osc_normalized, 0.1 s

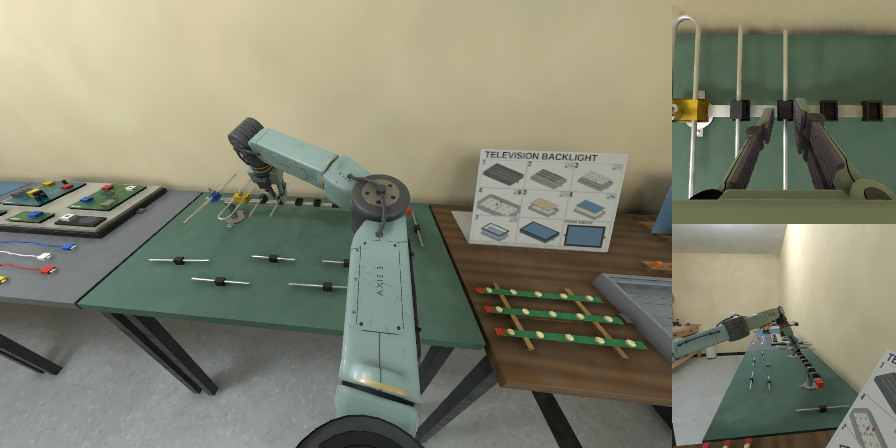R 833 367 127, 46 6 -89, 14 -99 0, 25. Base. Camera 240 21 505, 77 19 -61, 24 -97 0

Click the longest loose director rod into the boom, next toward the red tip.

[-0.009, -0.013, 0.036, 0.001, -0.001, 0.008, 0.36, 0.000, 0.000, 0.000]
